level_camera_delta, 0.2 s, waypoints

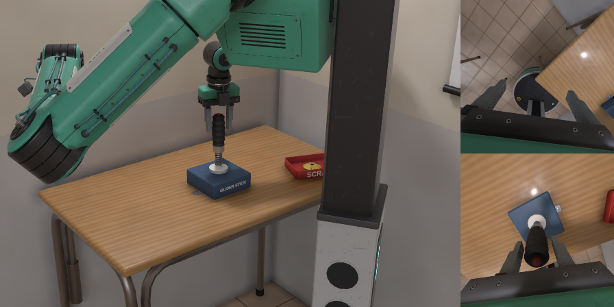R -28 677 1710, 0 100 0, 93 0 37, 51. L -347 576 1292, 0 100 0, 31 0 95, 110. Base. Camera 869, 0 41 91, 100 -1 0

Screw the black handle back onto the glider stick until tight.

R500500500500500500460 L500500500500500500500 B500500500
